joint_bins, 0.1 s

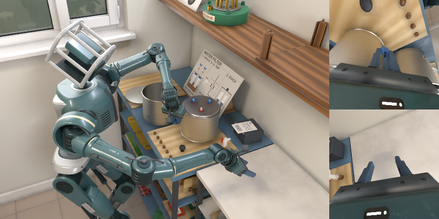R joints 83 28 -86 56 -107 38 15, 754 -182 134, 72 25 -64, 33 -94 0, 60. L joints 110 25 -110 108 -88 90 -35, 435 131 133, 14 31 -94, -91 41 0, 22. Torso joints 380. Base. Camera 452 -1111 1108, -5 81 -59, 100 6 0

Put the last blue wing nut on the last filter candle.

128 128 128 128 128 128 128 140 134 129 133 121 134 135 119 29 129 128 128 128
